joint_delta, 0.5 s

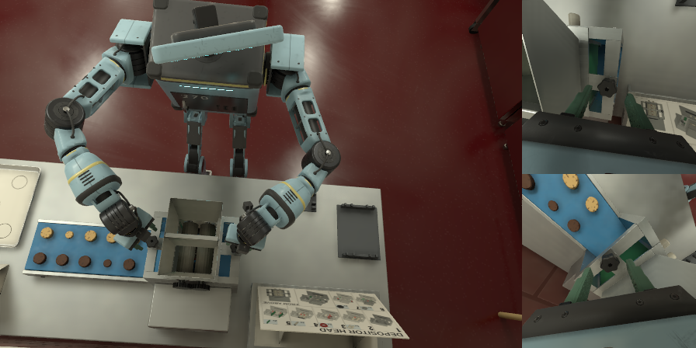R joints 128 24 -116 71 -61 73 159, 595 -147 301, 0 15 -99, -87 48 8, 60. L joints 107 25 -77 71 -90 93 -143, 595 144 301, -1 -16 -99, 14 98 -16, 60. Torso joints 456. Base. Camera 887 139 1506, -41 4 -91, -6 100 7

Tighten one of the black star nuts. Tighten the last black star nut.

R493677564587572475409500 L457651590586613459440500 B500500500
